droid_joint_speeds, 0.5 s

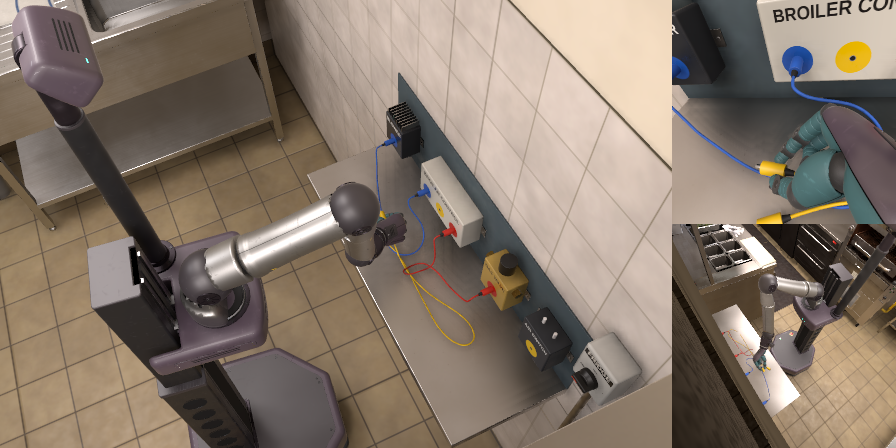R joints 6 66 18 110 -34 -41 45, 516 227 58, -1 71 -71, 100 1 0, 3, tips 12 33 125, 16 58 126, 6 44 64, -9 41 58, -21 40 52. Torso joints 831. Base. Camera 240 -713 1541, 8 54 -84, 96 -27 -9

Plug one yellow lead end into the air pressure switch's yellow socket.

[0.18, -0.52, -0.04, 0.33, 0.27, 0.07, 0.16, 1.00, 0.000, 0.000, 0.000, 0.000, 0.000, 0.000, 0.000, 0.002, -0.001, -0.002, 0.002, -0.003, -0.001, 0.002, -0.002, 0.001, 0.000, 0.000, 0.000]
